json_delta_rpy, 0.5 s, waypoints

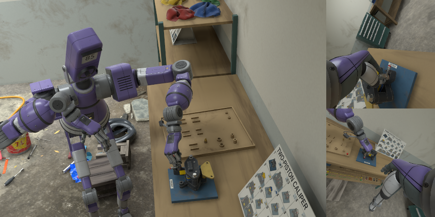R 481 -54 1089, 0 1 -100, 67 74 1, 96, tips 15 -12 123, 21 106 124, 4 106 125, -13 107 122. L 571 264 911, 32 23 -92, -65 76 -3, 3, tips 15 -33 124, 16 -59 125, 6 -44 66, -10 -41 58. Base. Camera 1690 -211 2014, -78 30 -55, 40 91 -7

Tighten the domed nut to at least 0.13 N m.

{"right": {"position": {"x": 0.1, "y": -0.1, "z": 0.0}}, "left": {"position": {"x": 0.8, "y": 1.5, "z": 0.1}, "rotation": {"roll": -0.3, "pitch": -0.3, "yaw": -33.5}, "grip": 0.00, "thumb": {"thumb_x": 3.8, "thumb_y": -28.8, "thumb_z": -12.2}, "index": {"index_x": 5.0, "index_y": 26.5, "index_z": -13.4}, "middle": {"middle_x": 0.1, "middle_y": -1.1, "middle_z": -3.5}, "ring": {"ring_x": 0.0, "ring_y": -1.0, "ring_z": -2.0}}}
